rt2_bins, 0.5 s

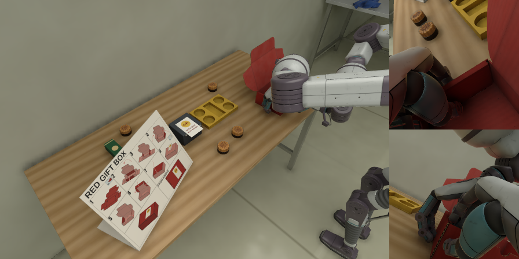R 588 113 847, 72 14 -68, 69 2 72, 32, tips 22 33 153, 30 88 155, 6 84 154. L 661 129 803, 7 -14 -99, -4 -99 14, 9, tips 23 -47 152, 30 -74 154, 6 -79 153. Base. Camera 188 1099 1697, 52 -46 -72, -69 -72 -4

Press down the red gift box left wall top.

0 129 128 115 128 128 128 208 128 128 128 127 124 127 128 128 128 128 128 128 128 128 128 255 128 128 128 128 128 128 128 128 128 128 128 128
